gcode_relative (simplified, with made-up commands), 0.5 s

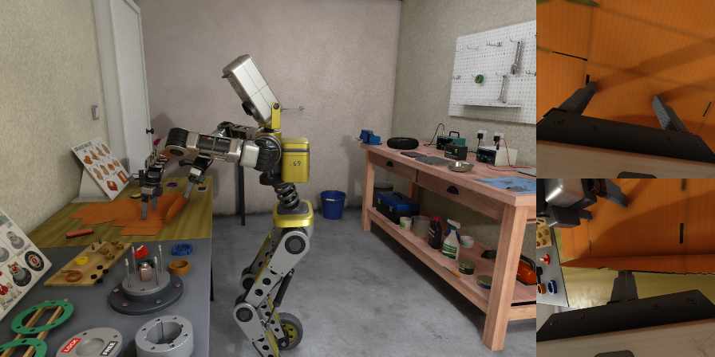R 409 -39 60, 34 47 -82, 19 -88 -43, 0. L 551 45 16, 19 0 -98, 0 -100 0, 99. Base. Camera -22 1437 514, 4 -97 -24, -100 -4 -1

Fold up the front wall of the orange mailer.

T1 G91 G1 X58.6 Y-7.9 Z-12.6 A3.4 B11.8 C0.9 S1.0
T2 G91 G1 X0.0 Y0.0 Z0.0 A0.0 B0.0 C0.0 S100.0
